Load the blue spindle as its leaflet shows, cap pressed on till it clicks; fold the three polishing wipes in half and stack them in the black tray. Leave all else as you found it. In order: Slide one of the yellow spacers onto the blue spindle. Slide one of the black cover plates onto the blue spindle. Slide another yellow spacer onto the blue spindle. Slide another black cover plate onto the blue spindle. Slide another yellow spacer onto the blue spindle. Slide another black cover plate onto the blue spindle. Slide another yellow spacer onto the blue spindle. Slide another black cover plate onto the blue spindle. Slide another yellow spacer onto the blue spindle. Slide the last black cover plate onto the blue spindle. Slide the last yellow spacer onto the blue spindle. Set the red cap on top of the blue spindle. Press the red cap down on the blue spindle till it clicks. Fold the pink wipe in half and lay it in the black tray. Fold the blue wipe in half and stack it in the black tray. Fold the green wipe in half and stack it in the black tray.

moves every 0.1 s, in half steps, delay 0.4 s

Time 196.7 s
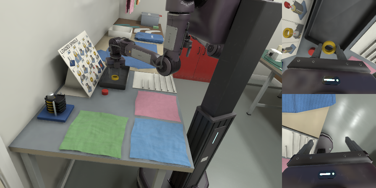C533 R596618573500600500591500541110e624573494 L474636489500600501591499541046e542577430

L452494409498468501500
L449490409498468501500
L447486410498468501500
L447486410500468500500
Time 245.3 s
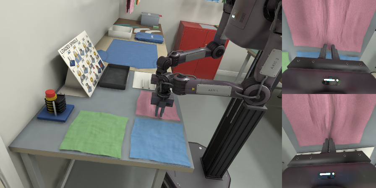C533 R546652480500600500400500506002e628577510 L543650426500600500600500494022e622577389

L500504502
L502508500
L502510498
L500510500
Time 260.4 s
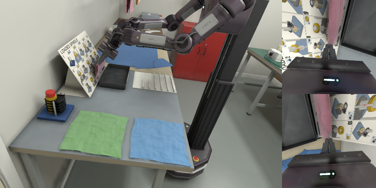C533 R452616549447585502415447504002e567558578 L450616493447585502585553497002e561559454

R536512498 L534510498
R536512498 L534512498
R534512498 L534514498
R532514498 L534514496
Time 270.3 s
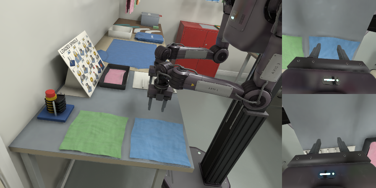C533 R540634466499600500400499506056e626577491 L536633412500600500600500494055e618577382

B493548498
B494544499
B494539499
B495532499
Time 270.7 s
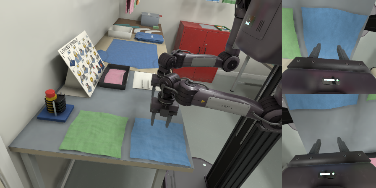C533 R542634440499600500400499507056e628577464 L538633386500600500600500493055e619577355

B497526499
B498519499
B498512499
B499505500
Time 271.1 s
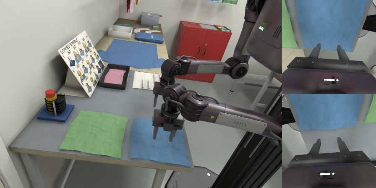C533 R543634421499600500400499507056e630577444 L539633367500600501600500493055e621577335

hold
hold
hold
hold
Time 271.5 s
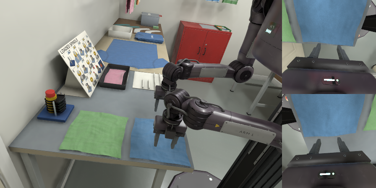C533 R543634414499600500400499508056e630577435 L539633360500600501600500492055e621577326

hold
R502510498 L502512498
R502522498 L502524496
R500528498 L502530496
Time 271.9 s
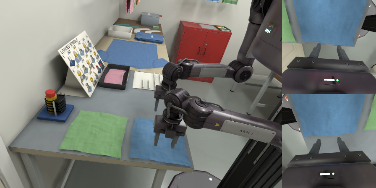C533 R543634415499600500400499508056e630577435 L539633361500600500600500493055e621577325

R500530498500498500500 L502530498500498500500
R500530498 L502532496
R500530498 L500530496
R502532498 L502530498
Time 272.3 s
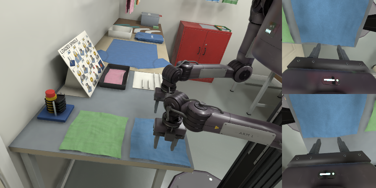C533 R543637414499600500400499508056e630577436 L539637360500600500600500492055e621577324

R502532500 L502530498
R502528500 L502530498
R502524500 L502526500
R502518500 L502518500
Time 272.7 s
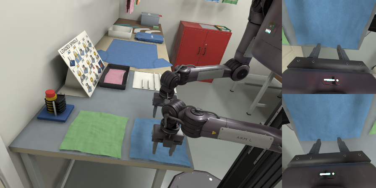C533 R543644414500600500400500507056e628577439 L539644359500600500600500493055e619577322

R502512500 L502510500
R502508500 L502508500
R502508500 L502508500
hold
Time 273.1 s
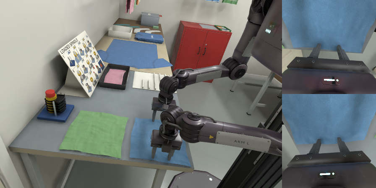C533 R543650414499600500400499507056e626577441 L539651359500600500600500493055e617577320

L502506500
hold
hold
R502506498500500500494 L502506500500500500495
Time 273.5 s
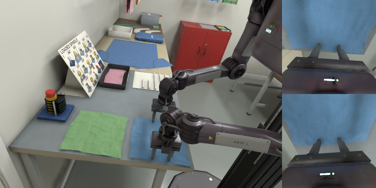C533 R543652414499600500400499507056e626577442 L539652359500600500600500493055e616577319

hold
hold
hold
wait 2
R502506500500500502494 L502506500500500500493
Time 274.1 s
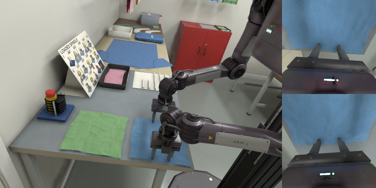C533 R543652414500600500400500507056e625577442 L539652359500600500600500493055e616577319

hold
R500506500
hold
R500506500500500502494 L502506500502500500494
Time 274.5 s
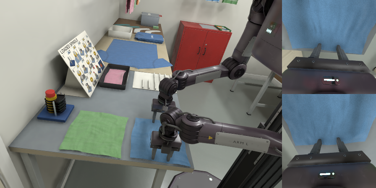C533 R543652414500600500400500507047e625577442 L539652359500600500600500493046e616577319

hold
hold
hold
R498506500498500502494 L504506500500500500494
hold
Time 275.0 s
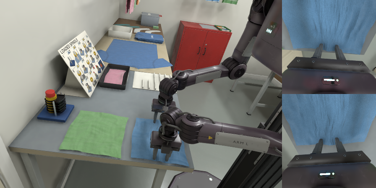C533 R543652414500600500400500507041e625577442 L539652359500600500600500494041e616577320

hold
hold
R500506500500502502494 L502506500500500500495
hold
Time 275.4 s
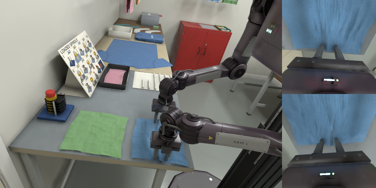C533 R543652414500600500400500506036e625577442 L539652359500600500600500494036e616577320

hold
hold
R500506500500500500494 L502506500500500500493
hold
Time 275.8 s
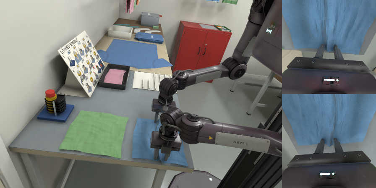C533 R543652414500600500400500507031e625577442 L539652359500600500600500494032e616577320

hold
hold
R500506500500500502494 L502506498500502500494
hold
L504506498500500500500
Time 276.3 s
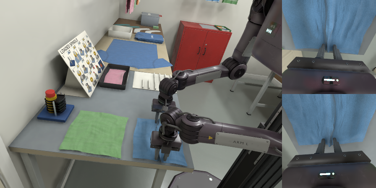C533 R543652414500600500400500507026e625577441 L539652359500600500600500494026e616577320

hold
R500506500500500500494 L502506500500500500495
hold
hold
hold
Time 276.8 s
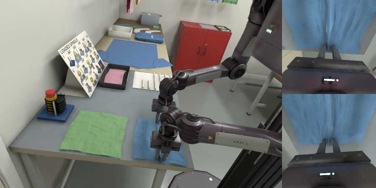C533 R543652414500600500400500507021e625577442 L539652359500600500600500493020e616577319

R500506500500500502494 L502506498500500500493
hold
hold
hold
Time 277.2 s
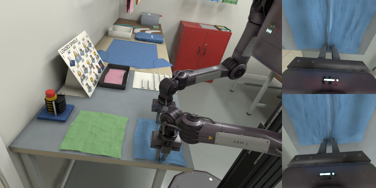C533 R543652414500600500400500507016e625577442 L539652359500600500600500493017e616577319

R500506502500500500494 L504506500500500500495
R500506502500500500494 L504506500500500500495
hold
hold
hold
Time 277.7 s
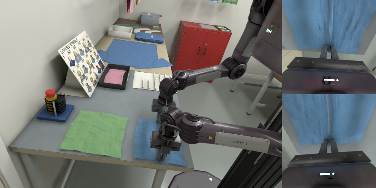C533 R543652414499600500400499507011e625577442 L539652359500600500600500494011e616577319

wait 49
R502490502 L504492498
R502476502 L504476498
R500462500500500502500 L502460500500500500495
R500454500500500504500 L500452500500500502500
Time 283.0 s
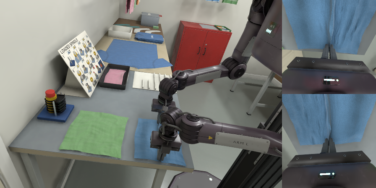C533 R543652414500600500400499507002e625577442 L539652359499600500600501494004e616577319

R494448502500500506500 L492448501501500508500
R484446503501500510500 L484446501501500512500
R472444504501500518500 L472446500501500516500
R462444505502500524500 L460446501502500522500
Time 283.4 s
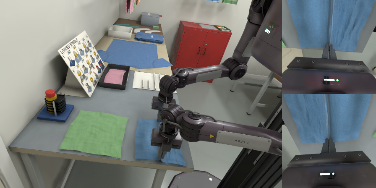C533 R543647414499600500400499507002e627577441 L539647359500600500600500494002e618577320

R454446506502500526500 L452444504502500526500
R450446508502500526500 L450446504500500528500
R446450508502500526500 L446452504500500528500
R440454507502500526500 L440456503502500526500
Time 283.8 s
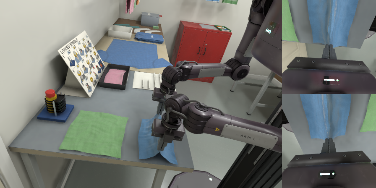C533 R539635414490600501401490507002e629577441 L535636359492600501599509494002e620577320

R436462507502500522500 L436460503502500522500
R435466509502502520500 L434466505502500520500
R433470509501502518500 L430472505501500518500
R433474509501500516500 L430474505501500516500
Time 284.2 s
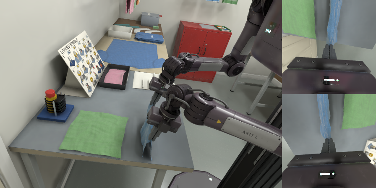C533 R528624416471596502405471507002e626576449 L523624360471596502596529494002e614576311

R435476509501500514500 L434476503501500514500
R440476509501500514500 L440478503501500514500
R452480508501500512500 L452482504501500512500
R466486507501502508500 L466486503499500508500
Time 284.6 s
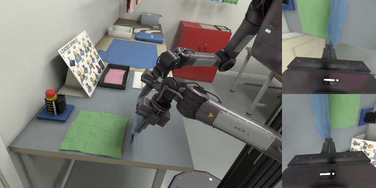C533 R513616417457590503410456507002e617574456 L508616362457590504590543494002e604574307

R484494503 L482492499498500504500
hold
hold
R502498502
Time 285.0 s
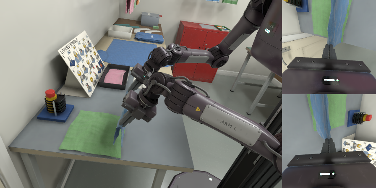C533 R500611418448585503415448506002e608571458 L495612363449586505585552494002e595571307

hold
B500498500
R502500502 B501493500
B502486501
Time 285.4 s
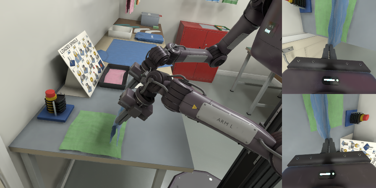C533 R497610419447584504416446507002e607571458 L492611363447585504585553494002e593571307

B503479501
B504472501
B504466501
B505461502
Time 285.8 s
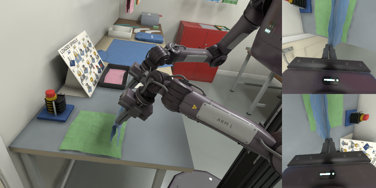C533 R497610419447584504416446507002e606571459 L492611364447585504585553494002e593571308

B506456502
B506451502
B507447502
B508443502
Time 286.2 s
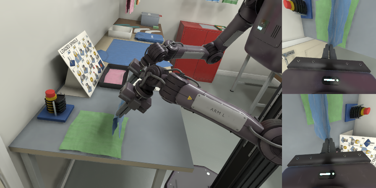C533 R496610431447584504416446506002e606571471 L492611376447585504585553494002e593571320

B508440502
B508438503
B508437503
B508436503
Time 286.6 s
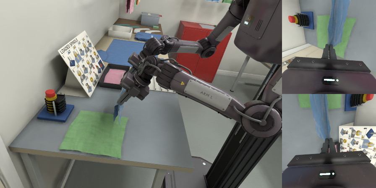C533 R495610451446584503416446506002e604571493 L491611396447585504585553495002e592571341

B508435502
B509436502
B509438502
B508440503
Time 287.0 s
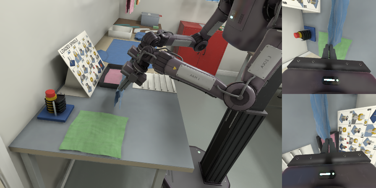C533 R493610478446584503416446505002e601571520 L489611423447585503585553495002e591571368

B507442503
B507446502
B507450502
B506454502
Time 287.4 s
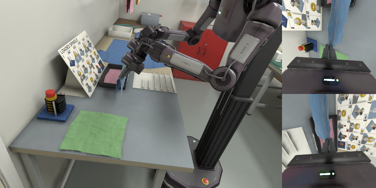C533 R491610506446584502416446505002e599571549 L487611451447585503585553496002e589571397

R502500498502500500500 B505459502
B505465501
B504471501
B503477501
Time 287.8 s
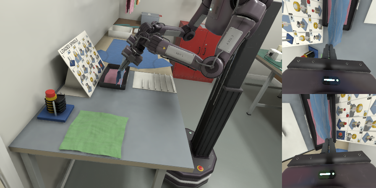C533 R488610530446584502416446504002e596571573 L485611475447585502585553496002e588571421

B502484501
B501491500
hold
hold
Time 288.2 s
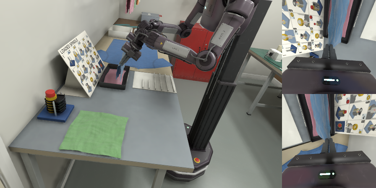C533 R487611546446584502416446503002e594570589 L484611491447585502585553497002e587571437

hold
hold
hold
hold
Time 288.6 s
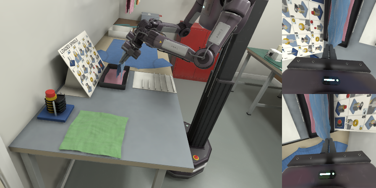C533 R486611550446584502416446503002e594570594 L484611495447585502585553497002e587571442

hold
hold
hold
R502498500 L502498500
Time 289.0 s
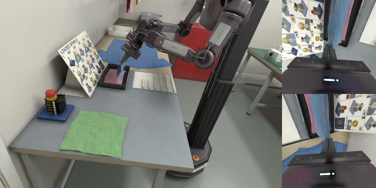C533 R487611550446584502416446503002e594570594 L484611494447585502585553497002e587571442

R502498500 L502498500
R498498500 L500498500
R486500501 L486498499500502500500
R470500499500502500500 L470498499
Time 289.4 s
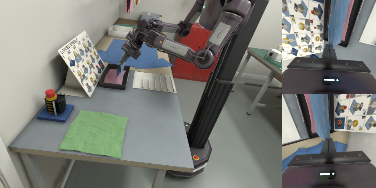C533 R486611550446584502416446503002e594570594 L484611495447585502585553497002e587571442

R452500500 L452500498
R440500498 L438500496
R432500499 L432498499
R428500501 L430498499
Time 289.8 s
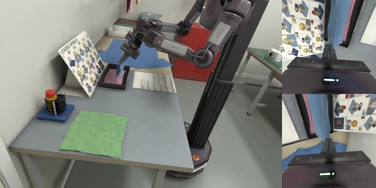C533 R484611550446584502416446503002e593570593 L481611495447585503585553496002e586570443

R428498501 L428498499
R430498499 L430500499
R438506498 L438506498
R450516500 L450516498
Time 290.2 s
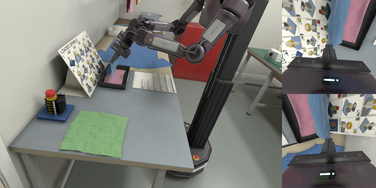C533 R469611550447585502415447504002e582567588 L467611494448585503585552496002e576567448

R470524499 L470524497
R490530500 L490530498
R504532502 L504530500
R512526500 L514526499
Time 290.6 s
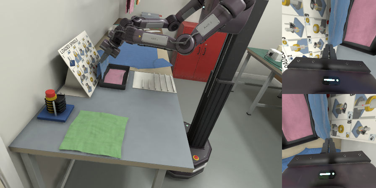C533 R454613549447585502415447504002e569559582 L452613494448585503585552496002e564559454

R524520499 L524520499
R532514501 L532514499
R536510499 L536510497
R536508499 L536510497
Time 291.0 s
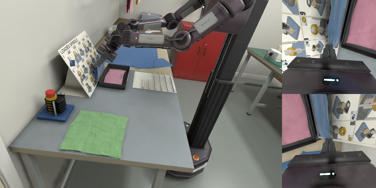C533 R451620549447585502416447504002e565556579 L449620494447585503585553496002e560556457

R536510499 L534510499
R534514501 L534512499
R532516499 L532514499
R530516499 L532516499
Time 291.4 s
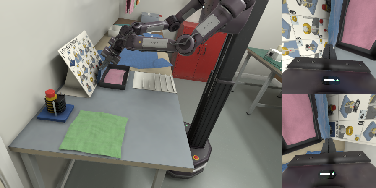C533 R458623549446584502416446504002e569560581 L455624494447585503585553496002e565560454

R530516499 L530518497
R530520499 L530518497
R528520501 L530520499
R528522501 L528522499
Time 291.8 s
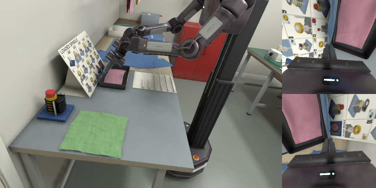C533 R465627549447584502416446504002e575564584 L462627494447585503585553496002e570564451

R526522499500500502500 L526524499500500502500
R526524499 L526522497
R526522499 L526522499500500502500
R526524499500500502500 L524522499
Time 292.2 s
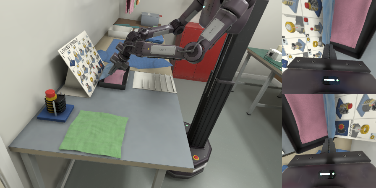C533 R471631548446584502416446504002e580566586 L469632493447585503585553496002e575566448

R524522501 L524524497
R524522499 L524522499500500502500
R522520499 L522518499
R522518499 L522516499
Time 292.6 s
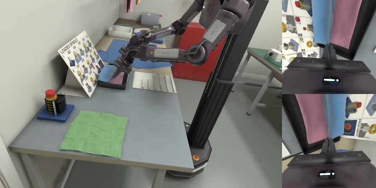C533 R476637548446584502416446504002e583568588 L474637493446584503584554496002e578568446

R522516499 L522516499
R520516501 L522516499
R520514499 L522516499
R518512499 L518512497e510506506
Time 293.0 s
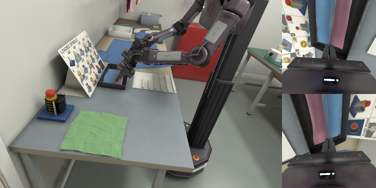C533 R481642548445584502416445504002e586569589 L479642493446584503584554496002e581569445

R512506500 L510506500
hold
hold
L502498498
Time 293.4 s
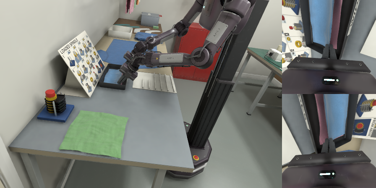C533 R485646548445584502416445504002e589570590 L483646493446584503584554496002e584570443

R502498500500500500511 L502498498500500500511
hold
hold
hold
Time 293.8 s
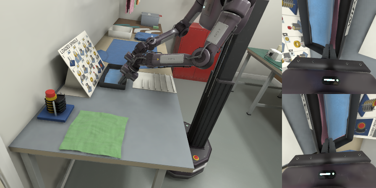C533 R486646548445584502416445504002e589570591 L483647493446584503584554496002e585571444

hold
hold
hold
hold
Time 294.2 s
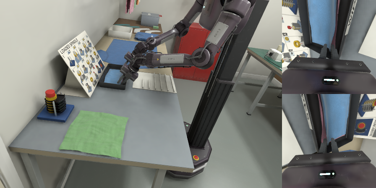C533 R486646548445584502416445504013e590570591 L484646493446584503584554496013e585571444

R506490500e506504498 L508488500
R512480500e512504504 L512478500
R516474499 L516474499
R516474499 L516474501
R514474499 L516476499
R514472499 L514474499
R514470499500500498500 L514468499500500498500
